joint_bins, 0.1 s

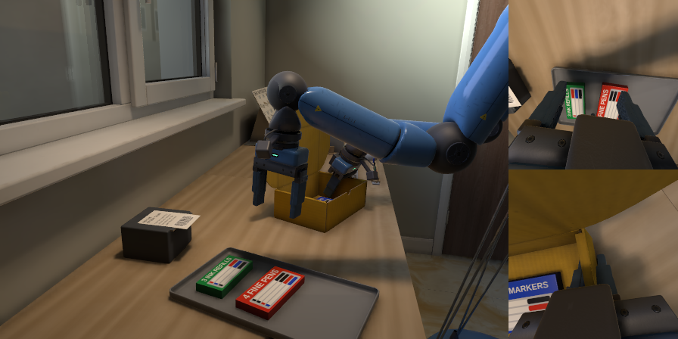R joints -32 12 82 -17 -74 42, 540 -1 25, 44 -6 -89, -14 -99 0, 14. L joints 29 19 96 1 -111 -124, 489 443 134, 7 2 -100, -99 8 -6, 77. Torso joints 663. Base. Camera 140 1096 414, 51 -82 -27, -85 -53 1

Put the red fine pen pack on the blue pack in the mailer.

128 128 128 128 128 128 26 139 130 124 128 129 119 210 128 128 128 128
